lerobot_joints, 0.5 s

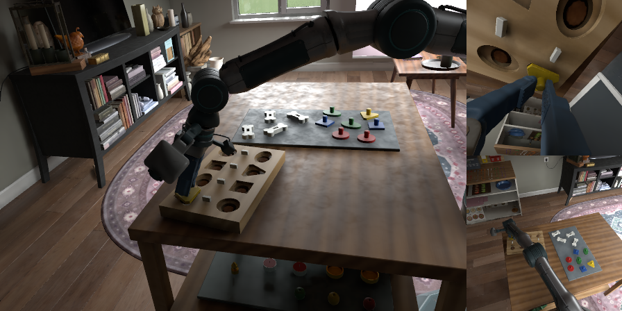R joints -19 69 41 -3 50 18, 836 272 63, 34 8 -94, -6 100 7, 15. Torso joints 153. Base. Camera 483 920 529, 29 -83 -47, -96 -28 -8
{"j1.pos": -19.2, "j2.pos": 68.9, "j3.pos": 40.8, "j4.pos": -2.5, "j5.pos": 49.5, "j6.pos": 17.6, "grip.pos": 17, "t1.pos": 152.8, "forward.pos": 0.0, "left.pos": 0.0, "turn_left.pos": 0.0}

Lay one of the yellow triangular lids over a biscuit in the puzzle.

{"j1.pos": -19.0, "j2.pos": 69.6, "j3.pos": 40.1, "j4.pos": -2.4, "j5.pos": 49.5, "j6.pos": 17.4, "grip.pos": 14, "t1.pos": 152.8, "forward.pos": 0.1, "left.pos": 0.1, "turn_left.pos": 0.0}
